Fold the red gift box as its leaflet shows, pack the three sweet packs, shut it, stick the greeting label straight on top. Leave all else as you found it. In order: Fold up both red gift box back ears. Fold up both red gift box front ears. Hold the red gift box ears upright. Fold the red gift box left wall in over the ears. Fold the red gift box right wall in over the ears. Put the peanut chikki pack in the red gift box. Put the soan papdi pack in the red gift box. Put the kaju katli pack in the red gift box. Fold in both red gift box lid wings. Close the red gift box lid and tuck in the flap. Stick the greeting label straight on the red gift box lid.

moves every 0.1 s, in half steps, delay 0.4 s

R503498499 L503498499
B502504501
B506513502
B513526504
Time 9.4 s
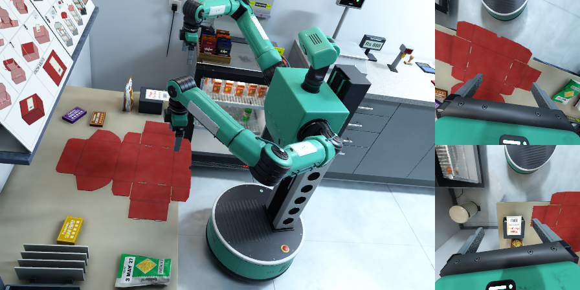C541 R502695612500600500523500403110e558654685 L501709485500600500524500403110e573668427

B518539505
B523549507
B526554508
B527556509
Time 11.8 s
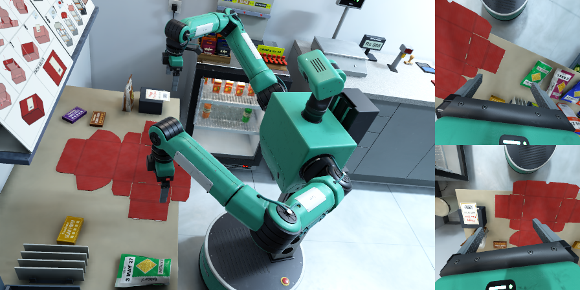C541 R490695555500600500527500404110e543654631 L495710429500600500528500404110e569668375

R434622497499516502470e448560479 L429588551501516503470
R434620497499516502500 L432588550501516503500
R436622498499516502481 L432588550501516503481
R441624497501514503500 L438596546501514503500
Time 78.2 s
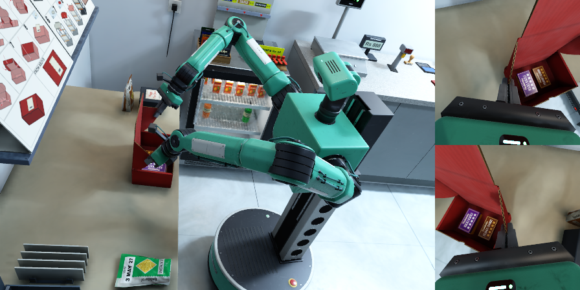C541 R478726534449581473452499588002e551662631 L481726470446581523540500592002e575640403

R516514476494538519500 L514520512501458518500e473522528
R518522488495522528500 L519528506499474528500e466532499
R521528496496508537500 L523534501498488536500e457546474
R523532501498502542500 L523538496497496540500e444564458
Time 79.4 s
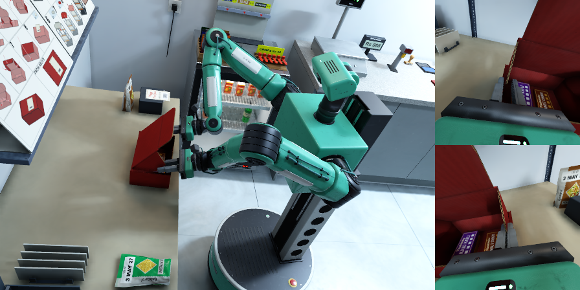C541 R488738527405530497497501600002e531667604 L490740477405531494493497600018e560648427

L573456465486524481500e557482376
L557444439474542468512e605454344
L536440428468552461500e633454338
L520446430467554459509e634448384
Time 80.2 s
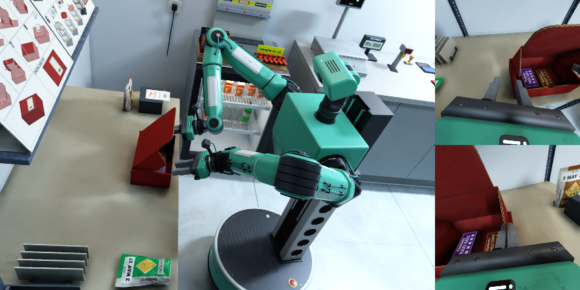C541 R488738528405531497497501600002e531666604 L505727465416552512524516596044e578643395

L492478494488516487500e521442569
L492476494490516487500e516464545
L491476496490516487509e508486518
L489476500488518487500e494518478
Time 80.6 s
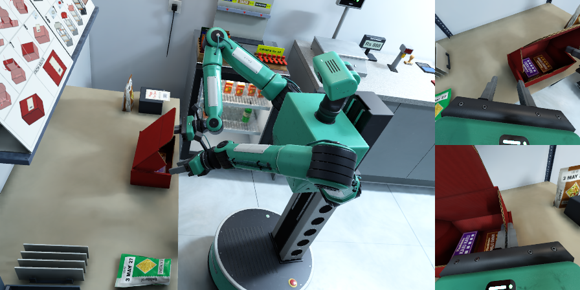C541 R488738528405531497497501600002e531666604 L504721461429567522546522586045e593629393

L487472505485522483500e478554437
L490472504484524481500e467574422
L488470502485526479500e460574438
L487468501485528479510e458556470
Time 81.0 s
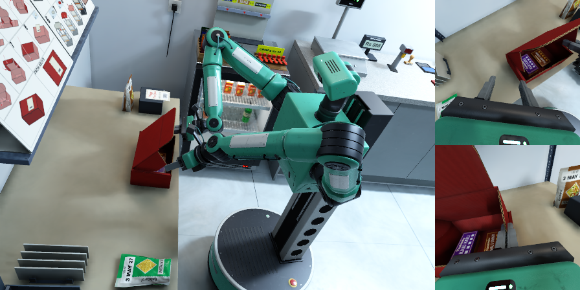C541 R488738528405531497497501600002e531666604 L502716460438575524558523578054e598621403

L477454508477538471500e442542509
L468442519469550464506e419530555
L460458555468552461500
L457486590471548464505
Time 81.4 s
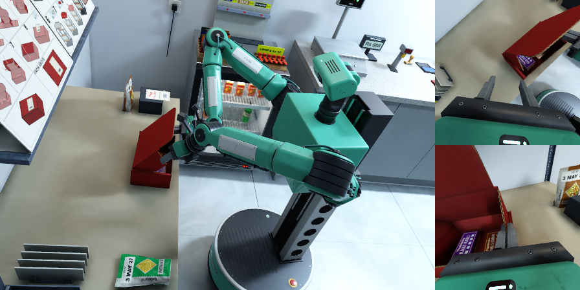C541 R488738527405531497497501600002e531666604 L499710461453585524574522564063e592633390

L456508614474540468500
L456516618476534473503
L466516599482528480500
L476510570488520487500
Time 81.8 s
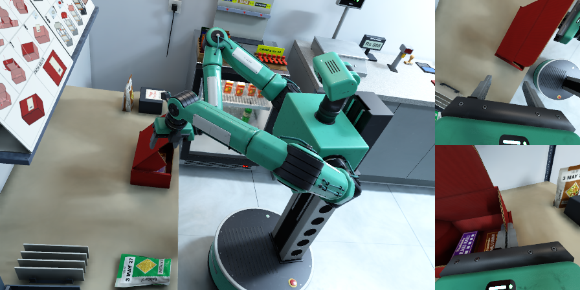C541 R488738527405531497497501600002e531666604 L492701468484597517594510532075e578639400

L486502533494510493500
L496500509
L502498496499500502500
hold
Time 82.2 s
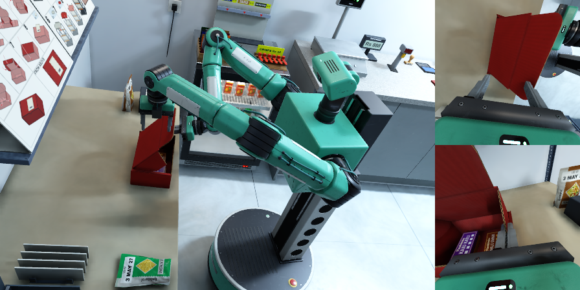C541 R488738528405531497497501600002e531666604 L484705490505600503599495509078e559649432

L503498499
L516508498500502500500e503494493
L531518493500504500500e509486478
L540522493e509488467
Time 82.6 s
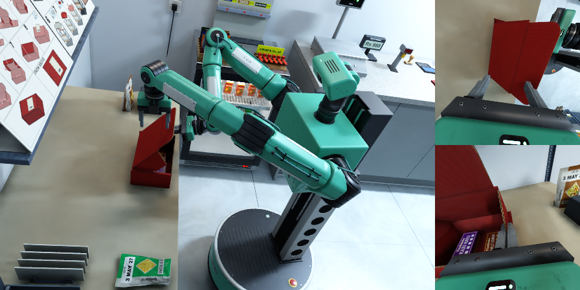C541 R488738528405531497497501600002e531666604 L482705493507600501600493506078e556652441

L540526497e508494471
L535534499
L529544499
L518548499
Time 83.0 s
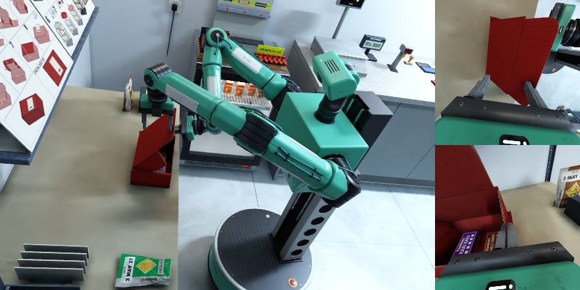C541 R488738528405531497497501600002e531666604 L486708493507600500600493504078e557650438

L507550499500502500497
L497548497
L489546495500500500495
L483540495
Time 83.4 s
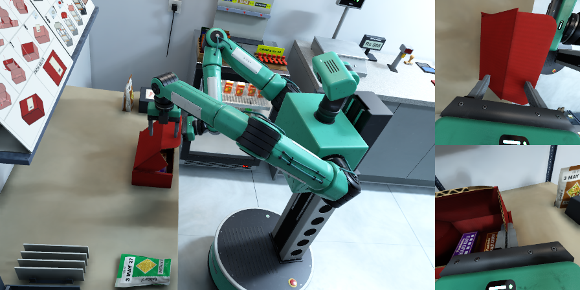C541 R489738528405530496496501600002e531667604 L491715493506600501600494505077e559649433

L480532496499500502494
L480524496498502499500
R503498499498500499514 L484522498500500494494
L486516498501500492500
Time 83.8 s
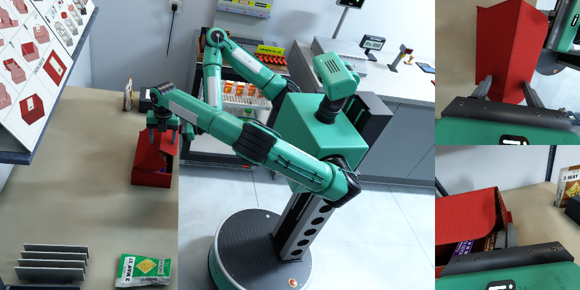C541 R489738528405530496496501600002e531666604 L490724493507600501600493504070e556653432

L492514499499500491500
L498510499500500496500
R507496499 L503510499500500500500
R543482505501498498500 L505512498501500507500
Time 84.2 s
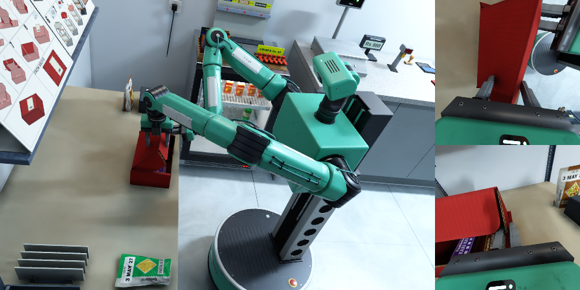C541 R488738528405531497497501600016e531666604 L487728493510599501599490504058e554658435

R582468516503498493500e518474518 L507516499499500513500
R573464560505500472500e563454589 L514524497498500525500
R536470603507500447505e621456660 L518530499499500534500e524458469
R512480617516488440500e650478678 L520534499499500540500
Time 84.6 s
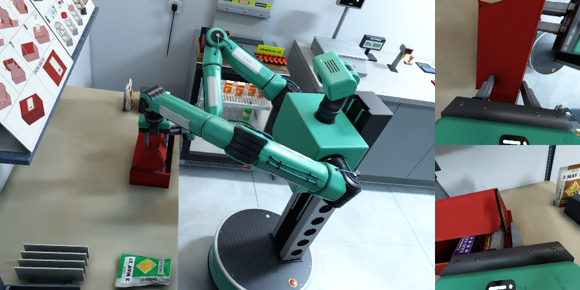C541 R489738528405531497497502600016e531667604 L486729493512599500599488504059e553661436

R509486610528472447503e644496645 L517536501498498542500
R505492593537458457500e617514604 L514534497499500539500
R504494580542452465500e586538581 L510528496500500532500
R505498578546448473504e563570569 L510522496499500519509
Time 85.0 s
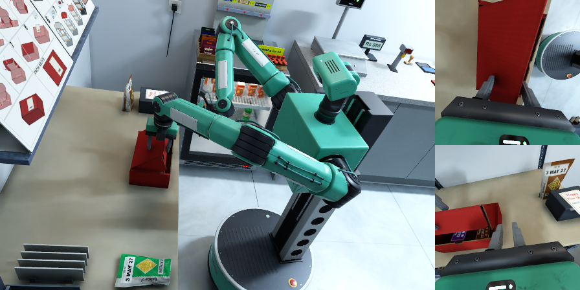C541 R501732543416554497495498600021e545659622 L488733493492600500600508503059e556654431

R507500583550444477500e549592561 L518512499500500496500
R509504590554442485503e543606552 L526508500501500472519
R507516589553444507500e555630551 L530506501502500458500
R507524589551444528504e585642550 L528506501504500452503
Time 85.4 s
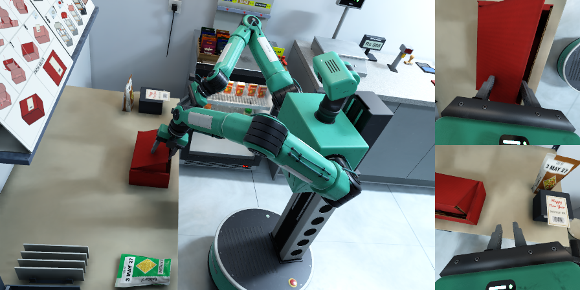C541 R502730562437578494463478590028e571663647 L491740493466594499594534503059e562645430

R509528588548444541500e618640544 L525508502503500451500
R505526582546444547503e641622530 L519510501503500456500
R498532584546446547500e649582516 L511516500502500468500
R485536569542452541500e619550505 L507522499501500481500
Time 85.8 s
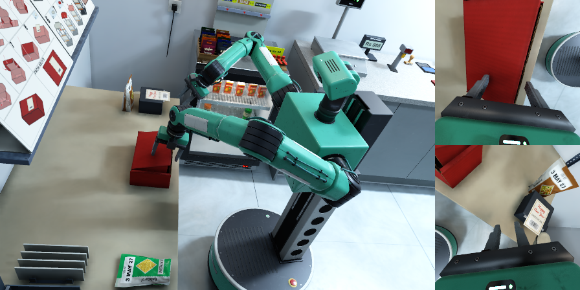C541 R503733581442581500432452556035e582686659 L495742493485599499599515504085e560648429

R468532537526472526500
R458528509511488511500 L505508498500500494500
R469514496
hold
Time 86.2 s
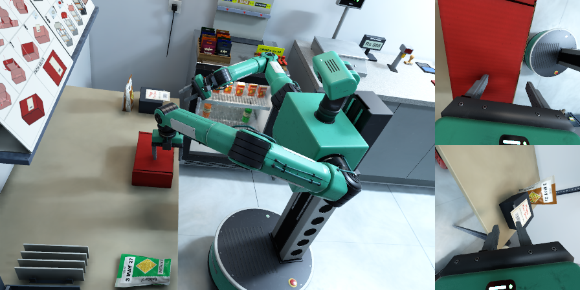C541 R503740599420560496440420508038e611711665 L498744493511599501599489504085e554659429

hold
hold
hold
hold
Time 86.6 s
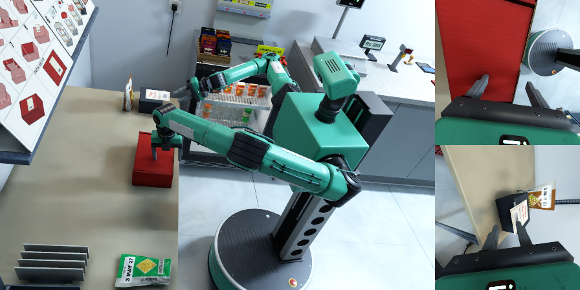C541 R496745602416554493446416496038e614711666 L498744493512599501599488504085e553660430

R501498498
hold
R500498500
hold
R501498498
hold
R492498499
R478498502500500500497
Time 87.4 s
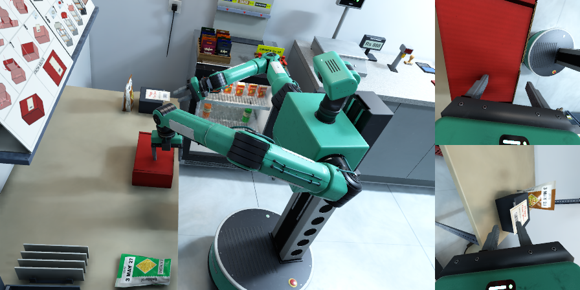C541 R496744602416554493446416496038e614711666 L498744493512599501599488504085e553660430

R463498500
R458498498500500500487
R465498496
R477498497500500500478
R490498498
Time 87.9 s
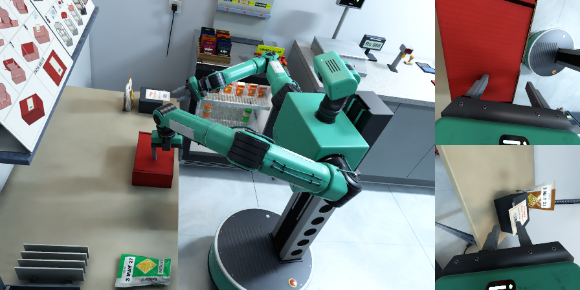C541 R494744602416554493446416496035e611710666 L498744493512599501599488504085e553660430

hold
R498500499 L503496499
R496488500 L501480498502500496497
R489468500 L486462492510500502497
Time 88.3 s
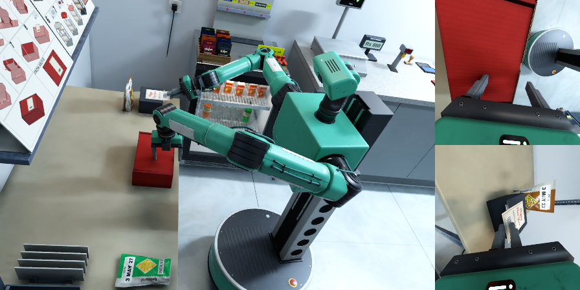C541 R486744602416554493446416496004e604706665 L498744493512599501599488504085e553660430

R479440498 L467446485522500509500
R473418487501500498500 L449448477533498514500
R474408474502500494500 L439460475541496517500
R484422439502502486500 L444474477537496515500
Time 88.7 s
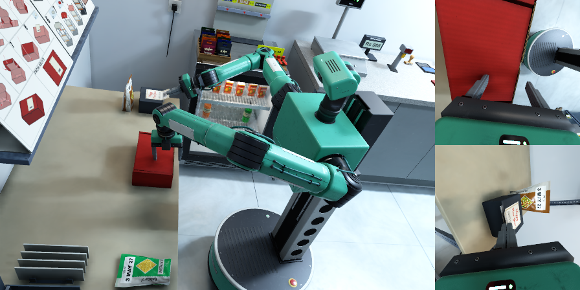C541 R485742602416553493447415496000e604706665 L498743493513599501599487504082e553660430

R500446399502502473500 L459482483527498513497
R515466372503502467500 L480488492514500508500
R520474366504502465500e376408434
R524478363504502465500e378404418
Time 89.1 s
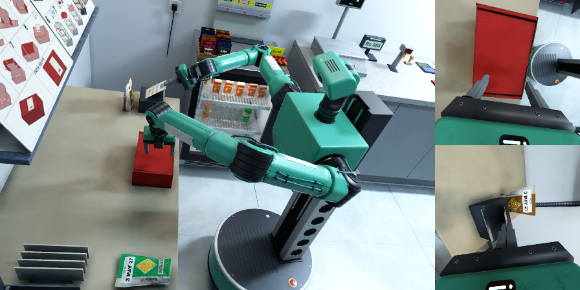C541 R480727599417556493445417496000e597701664 L488734489504597522600495503082e555662418

R523478365504502469500e389410407 L503498499
R522486362e402430406
R522498362500500506500e415450407
R522510362497500523500e420466405
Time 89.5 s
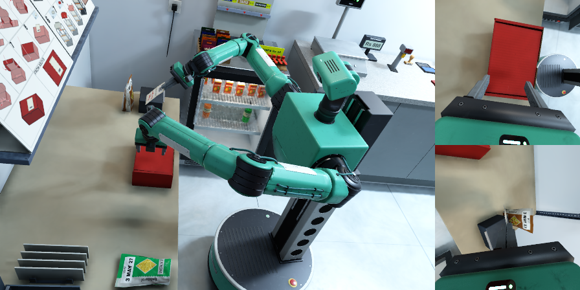C541 R481719576431572495428431496000e573685655 L482731487499594534600500504079e556665412

R523514365497500533500e422472395
R523514365498500536500e420478379
R521512364498500536500e422484364
R518510386496500531500e438494377
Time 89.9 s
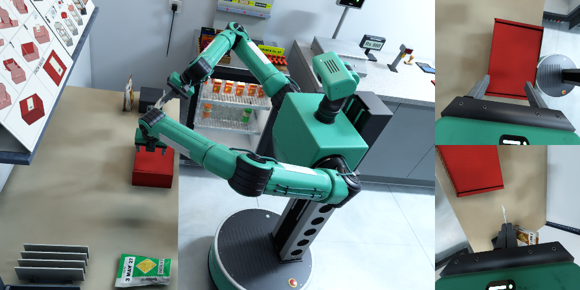C541 R485717547440580497420440496000e552670636 L482731487499594534600500504079e556665413

R515506420497500523500e459500410
R510502459497500512500e480502449
R504500484e491504479
R503498499499500502500
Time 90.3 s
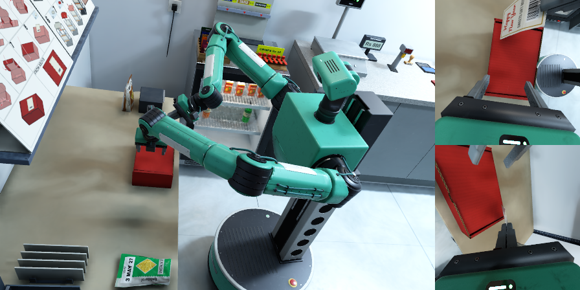C541 R489720519422563497437422497000e536664611 L482731487499594534600500504079e556665413

R502498501
hold
hold
hold
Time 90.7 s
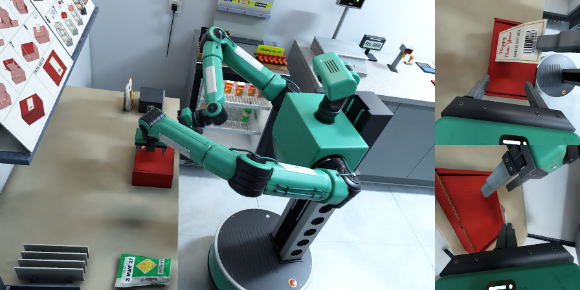C541 R491721507416554496446416498000e530664599 L482731487499594534600500504079e556665413

hold
R503498503 L504498502
hold
hold
hold
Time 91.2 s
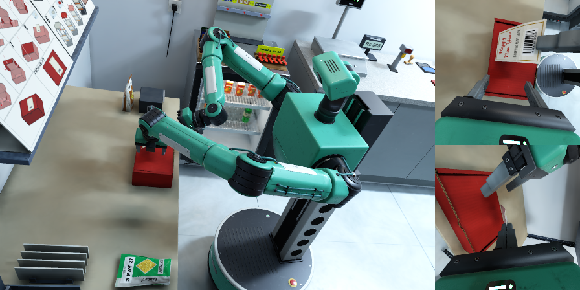C541 R491721507416554496446416498000e530664599 L482731487499594534600500504079e556665413

R502510490
R502524484500498500500
R506532485
R511532494501498498500
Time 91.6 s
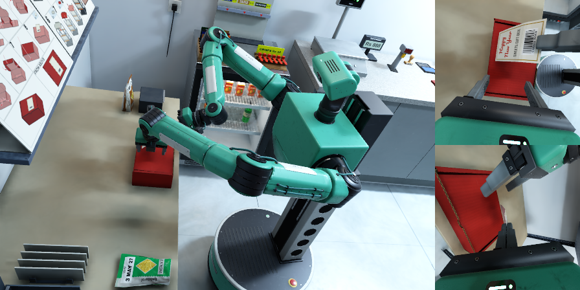C541 R491721508416554496446416498000e530664599 L482731488499594534600500504079e556665413

R518534499500500489500 L502498501
R523538501502500479500
R523540503502500475500
R519538501502500475500e498512506 L503498499
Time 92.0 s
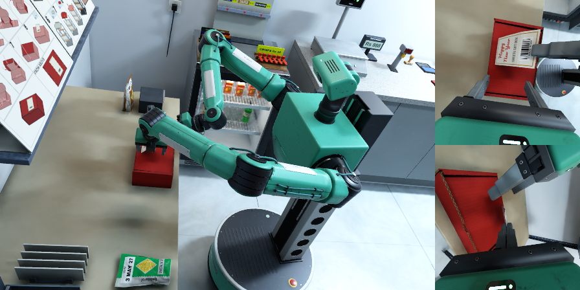C541 R491726505416554495446416497000e528666597 L482731487499594534600500504079e556665413

R513532501500500478500e499508502
R509524499501500483513e498508499
R505512498e497506501
Re497506501
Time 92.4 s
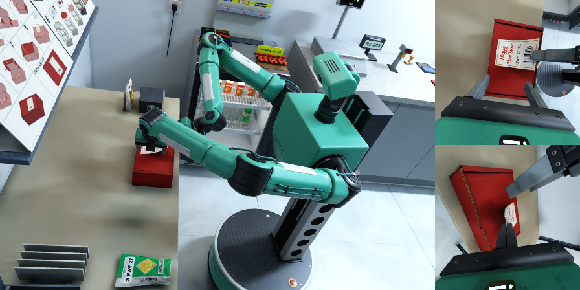C541 R495735506425566495434425497000e527670597 L482731488499594534600500504079e556665413

hold
R502498501500500500505
R504492500
R513486501 L504500502
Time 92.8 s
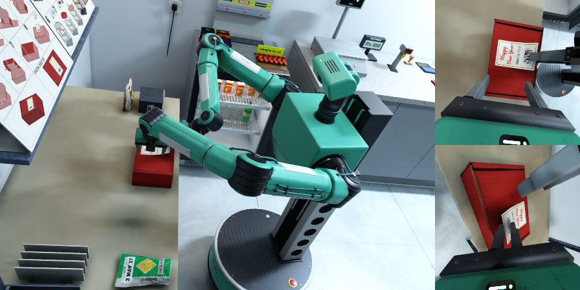C541 R496739506432573495427431497013e527671597 L482731488499594534600500504079e556665413

R537482504 L506506518491498501500
R559478515500500500503 L507514535482498501503e487484559
R552466547 L510520556471496501500
R533452578500500500513 L512524565465496501500
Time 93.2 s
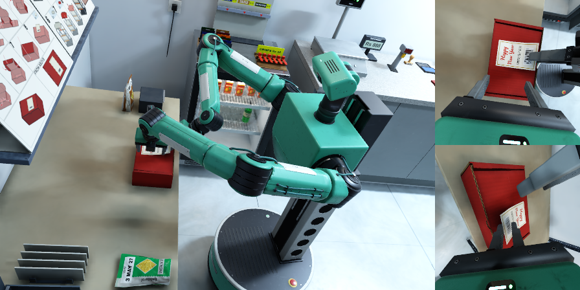C541 R496738506432573495427432497018e527671597 L482731488499594534600500504079e556665413

R517448600e559486610 L512526570462496502500
R512448609500500500518e573492618 L511526563466496503500
R507450609 L507530535478498502500
R503454603502502501508 L504534510
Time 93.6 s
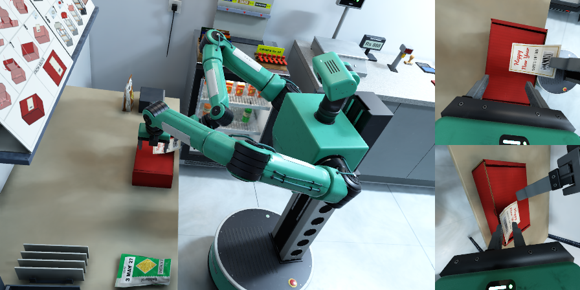C541 R506733512432573495427431496031e529668601 L483735496498598520600501506082e554662423

R502464579 L502536496
R500476552 L502530494
R500486526500500500500 L503516497
L503504497
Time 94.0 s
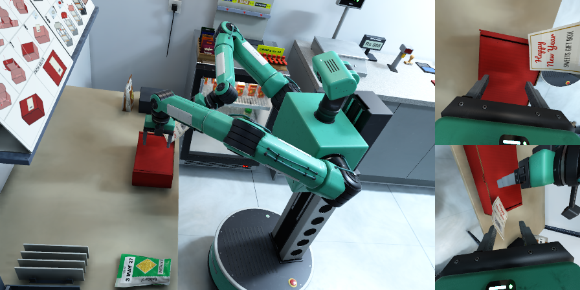C541 R508722535432573495427431497060e544667626 L485741507496600499600504507082e552661444

L503492499
L503482499500500500463
L503478499
L503484499501500503460
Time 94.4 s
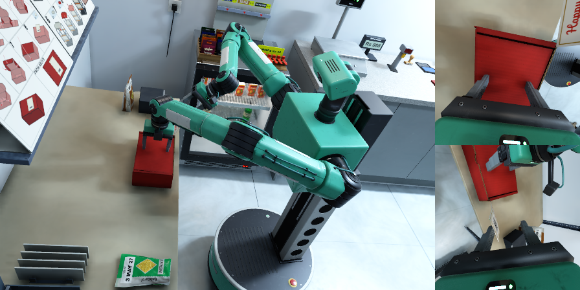C541 R508718545431573495427431497060e555671640 L485746506497600500600503507082e551664444

L503500499501500503469
L503512499
L503518499
L503514499
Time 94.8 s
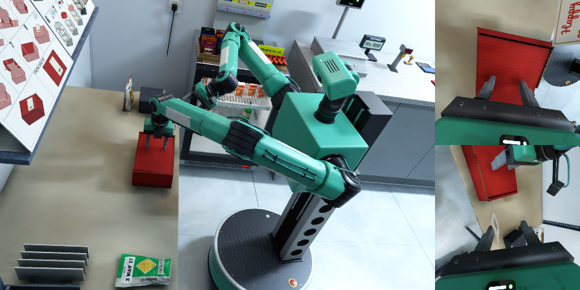C541 R508718545431573496427431497060e556671640 L484743506497600500600503507044e551663444

L503502497
L504486495500500500514
L508450481
L513414462500500500517e523450470
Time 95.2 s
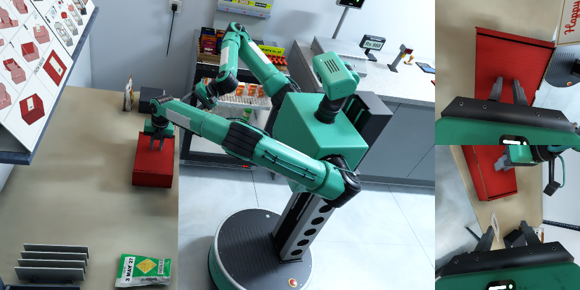C541 R508718545431573496427431497060e556671640 L484746506496600500600504507024e551663444

L524406430
L533420403500500500510
R503498497 L536432390
L536440391501500498503e544460412
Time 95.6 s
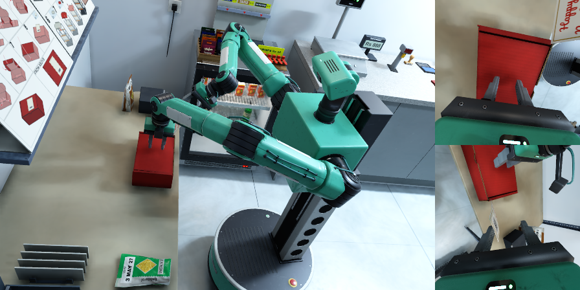C541 R507718545432573496427431497060e556671640 L485739504496600500600504507046e552661443

L529454414
L521468444
L511484472
L505494489
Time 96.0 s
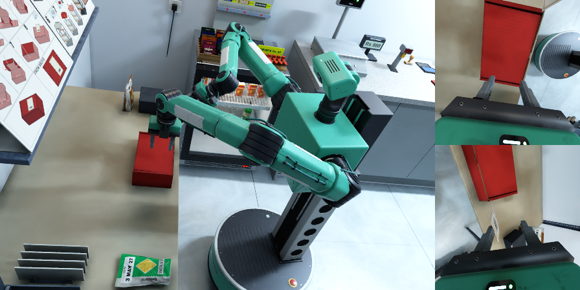C541 R508718545431573496427431497060e556671640 L491723485496600500600504507060e560649426

hold
hold
hold
hold
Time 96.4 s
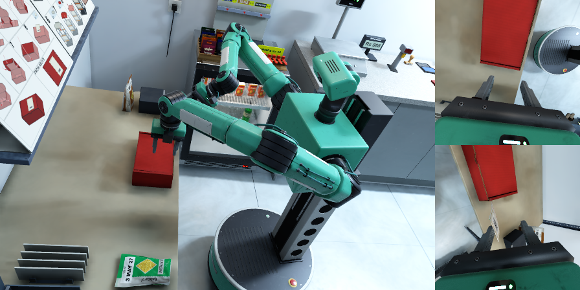C541 R508718545431573496427431497060e556672640 L494718475496600500600504507060e566644415

hold
R503498497
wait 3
R503496499500500500470
hold
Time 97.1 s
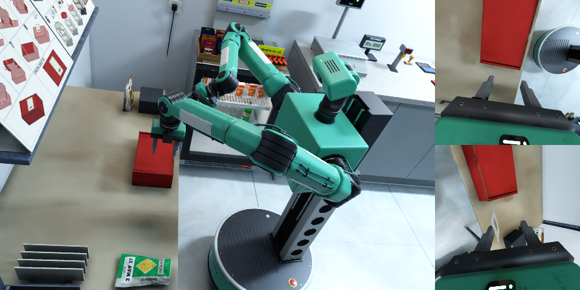C541 R508718545431573496427431497060e556672640 L494718474497600500600503507060e566644415

hold
hold
hold
hold
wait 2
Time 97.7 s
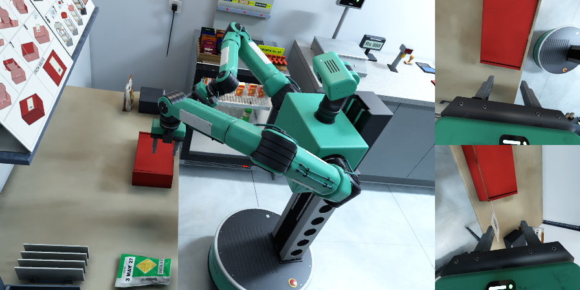C541 R508718545432573496427431497060e556671640 L494718474497600500600503507060e566644415

R503498499500500500470
hold
hold
hold
